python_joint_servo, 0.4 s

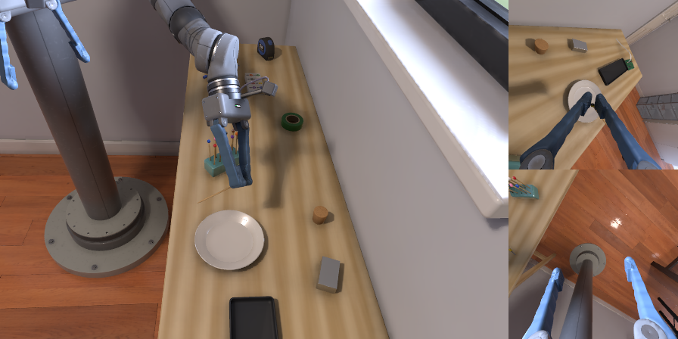R joints 102 44 -89 127 -114 113 -134, 389 -147 1051, 0 0 -100, 0 -100 0, 124. L joints 49 5 -37 72 49 -71 66, 766 -19 922, 65 -41 -64, -2 -85 53, 7. Camera 1037 -371 1414, -39 57 -72, 77 63 8
right.servo_j([1.786, 0.766, -1.547, 2.209, -1.992, 1.978, -2.340])
right.gripper.move(0.124)
left.servo_j([0.854, 0.091, -0.645, 1.263, 0.859, -1.233, 1.151])
left.gripper.move(0.007)

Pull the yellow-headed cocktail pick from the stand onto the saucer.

right.servo_j([1.786, 0.767, -1.546, 2.209, -1.992, 1.977, -2.340])
left.servo_j([0.899, -0.099, -0.595, 0.907, 0.579, -1.110, 1.516])
